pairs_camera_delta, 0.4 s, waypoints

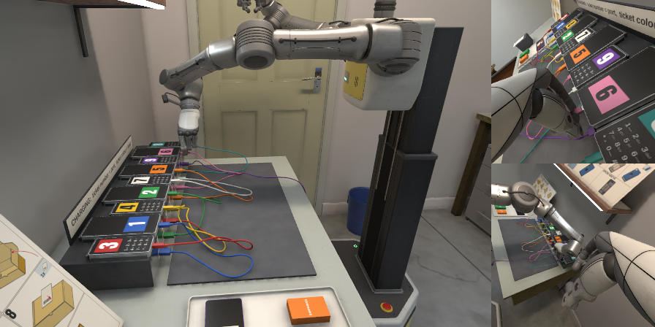R 24 -563 1159, 13 95 30, -71 29 -64, 12, tips 16 31 122, 18 71 124, 7 47 80, -11 44 71. L -202 -35 1062, -3 90 44, -12 -44 89, 0, tips 18 -40 122, 19 -62 123, 7 -49 67, -11 -47 60. Base. Camera 487, 0 -91 -41

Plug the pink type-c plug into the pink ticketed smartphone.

R: position x=-2 y=+1 z=+0 rotation rx=+0.1 ry=+0.0 rz=-0.1 grip=-1 thumb thumb_x=+0 thumb_y=-1 thumb_z=+0 index index_x=+0 index_y=+0 index_z=+0 middle middle_x=+0 middle_y=+0 middle_z=+0 ring ring_x=+0 ring_y=+0 ring_z=+0 | L: position x=+0 y=+1 z=+0 rotation rx=+0.0 ry=-0.1 rz=+0.1 thumb thumb_x=+0 thumb_y=-23 thumb_z=-11 index index_x=+5 index_y=+21 index_z=-14 middle middle_x=+0 middle_y=+0 middle_z=+0 ring ring_x=+0 ring_y=+0 ring_z=+0 | base forward=+0 left=+0 turn_left=+0.0
